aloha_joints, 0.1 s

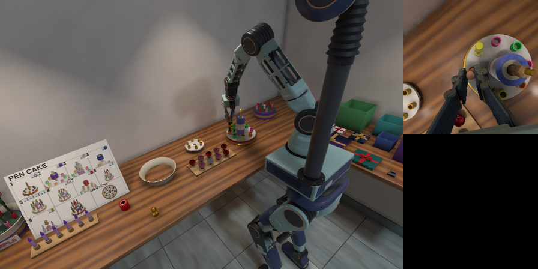R joints -27 34 -34 111 23 25 4, 564 -46 154, 28 -15 -95, -41 -91 2, 15. Torso joints 376. Base. Camera -317 709 773, 73 -44 -53, -57 -82 -11
[-0.473, 0.590, -0.599, 1.941, 0.409, 0.428, 0.076, 0.11, 0.376, 0.000, 0.000, 0.000]

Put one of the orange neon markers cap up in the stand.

[-0.452, 0.611, -0.573, 1.946, 0.425, 0.399, 0.064, 0.04, 0.376, 0.000, 0.000, 0.000]
